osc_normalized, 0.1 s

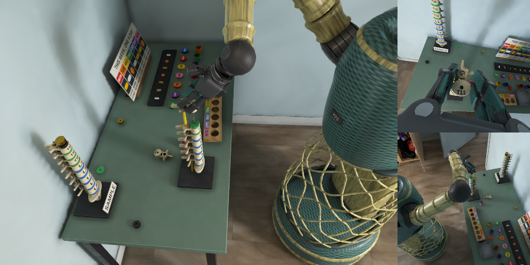R 683 -107 414, 54 -34 -77, -52 -85 0, 38. Base. Camera 800 554 1063, -13 -63 -77, -96 28 -7

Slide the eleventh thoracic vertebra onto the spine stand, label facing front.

[-0.002, 0.002, -0.011, 0.000, 0.000, 0.000, 0.50, 0.000, 0.000, 0.000]
